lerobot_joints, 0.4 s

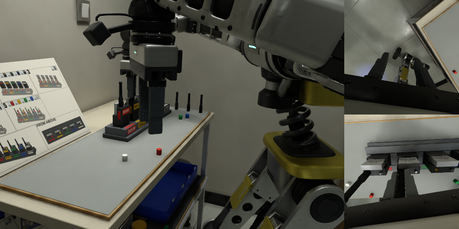R joints 111 47 -116 98 -77 78 56, 465 -235 954, 0 0 -100, -16 -99 0, 14. L joints 101 77 -82 118 -78 106 62, 350 336 1039, 0 0 -100, 33 -94 0, 54. Torso joints 392. Base. Camera 312 781 1180, 0 -96 -28, -100 -2 4
{"right_j1.pos": 111.1, "right_j2.pos": 46.7, "right_j3.pos": -115.8, "right_j4.pos": 97.6, "right_j5.pos": -76.8, "right_j6.pos": 78.3, "right_j7.pos": 55.7, "right_grip.pos": 12, "left_j1.pos": 101.3, "left_j2.pos": 77.2, "left_j3.pos": -81.7, "left_j4.pos": 117.9, "left_j5.pos": -78.3, "left_j6.pos": 105.6, "left_j7.pos": 62.0, "left_grip.pos": 49, "t1.pos": 392.1, "forward.pos": 0.0, "left.pos": 0.0, "turn_left.pos": 0.0}

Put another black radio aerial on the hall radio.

{"right_j1.pos": 113.3, "right_j2.pos": 46.1, "right_j3.pos": -119.3, "right_j4.pos": 97.7, "right_j5.pos": -75.4, "right_j6.pos": 76.3, "right_j7.pos": 108.2, "right_grip.pos": 0, "left_j1.pos": 101.2, "left_j2.pos": 77.1, "left_j3.pos": -81.7, "left_j4.pos": 117.8, "left_j5.pos": -78.4, "left_j6.pos": 105.5, "left_j7.pos": 62.0, "left_grip.pos": 49, "t1.pos": 392.9, "forward.pos": 0.0, "left.pos": 0.0, "turn_left.pos": 0.0}
